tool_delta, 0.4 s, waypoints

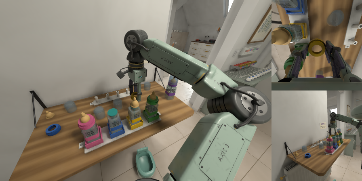R 1 284 373, -1 100 1, -40 -1 92, 54. Base. Camera 406, 0 57 82, 100 0 0

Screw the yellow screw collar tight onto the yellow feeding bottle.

R512473450501500416498 B500500500
